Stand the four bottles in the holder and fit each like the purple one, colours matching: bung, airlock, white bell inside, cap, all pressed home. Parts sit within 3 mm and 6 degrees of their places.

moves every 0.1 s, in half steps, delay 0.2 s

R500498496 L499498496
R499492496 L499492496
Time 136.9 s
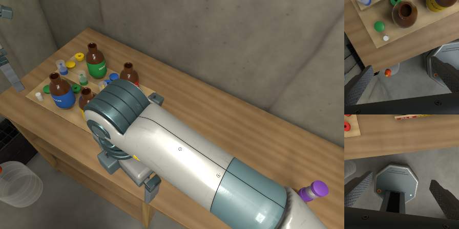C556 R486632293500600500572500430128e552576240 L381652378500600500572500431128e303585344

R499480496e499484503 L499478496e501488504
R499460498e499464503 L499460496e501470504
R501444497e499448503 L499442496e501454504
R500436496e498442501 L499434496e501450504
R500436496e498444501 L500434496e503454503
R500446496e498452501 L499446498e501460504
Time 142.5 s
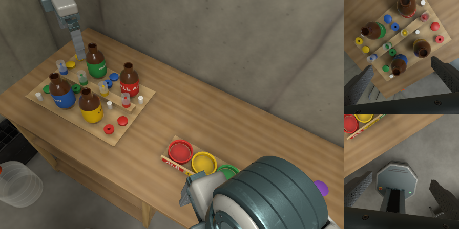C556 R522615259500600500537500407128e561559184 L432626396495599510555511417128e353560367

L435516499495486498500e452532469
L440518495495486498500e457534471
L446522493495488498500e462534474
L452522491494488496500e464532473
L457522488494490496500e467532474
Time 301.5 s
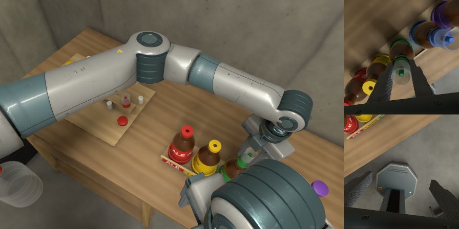C556 R522616259500600500537500407128e560560185 L571660318500600500551500414034e493596353

hold
L497498499
L497494499
hold
hold
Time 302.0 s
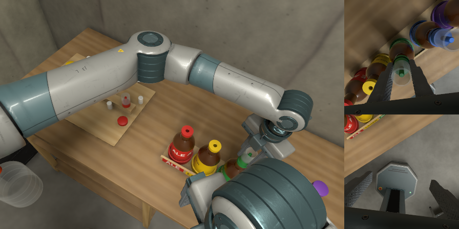C556 R522616259500600500537500407128e560559185 L571660318500600500551500414034e493596353

hold
hold
L497496499500500500518
L497498499
hold
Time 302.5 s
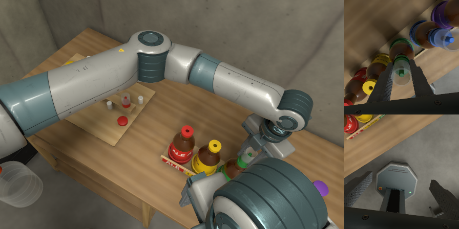C556 R522616259500600500537500407128e560559185 L571660318500600500551500414034e493596354

hold
hold
hold
hold
L497472499
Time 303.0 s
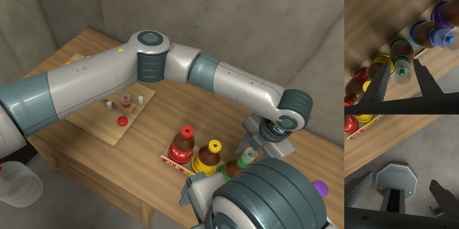C556 R522616259500600500537500407128e560559185 L571660318500600500551500414052e493596354

L497444499
L496406500
Re502506499 L492382501e506436498
L485368506
L473370514
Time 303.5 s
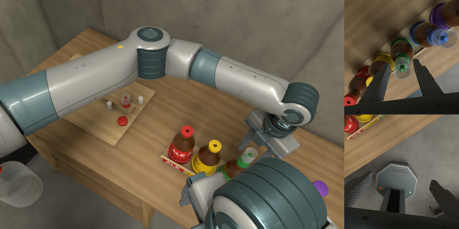C556 R522616259500600500537500407128e560559185 L571653318500600500551500414052e493592354

L448398532
L423432551
L401474567
L392504575e409508577
L388522577
